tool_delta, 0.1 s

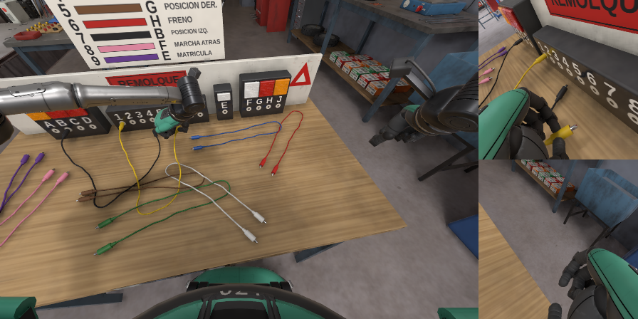R 351 311 312, -17 97 20, 77 0 64, 13, tips 17 27 106, 17 67 107, 6 43 74, -10 40 66, -21 39 60. L -211 404 432, 1 97 25, 100 1 -10, 0, tips 17 -35 106, 19 -56 108, 7 -45 63, -10 -42 56, -22 -42 51. Base. Head 0 46. Camera 451, 0 79 61, 100 0 0

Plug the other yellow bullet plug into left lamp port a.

R500500500500500500499t500500500i500500500m500500500r500500500l500500500 L500500500500500500501t504480488i504519486m500500500r500500500l500500500 B500500500
